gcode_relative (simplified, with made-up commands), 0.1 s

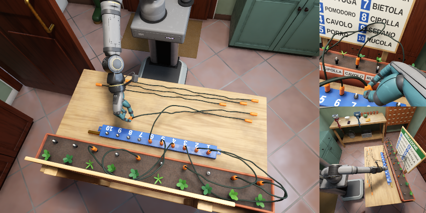R 676 49 151, 20 52 -83, 96 -26 7, 2, tips 12 30 104, 13 50 105, 6 38 52. Base. Camera 930 255 892, -40 -12 -91, -21 98 -4

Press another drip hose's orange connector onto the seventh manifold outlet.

G91 G1 X9.9 Y5.4 Z-5.9 A3.9 B-0.9 C-0.7 S0.0
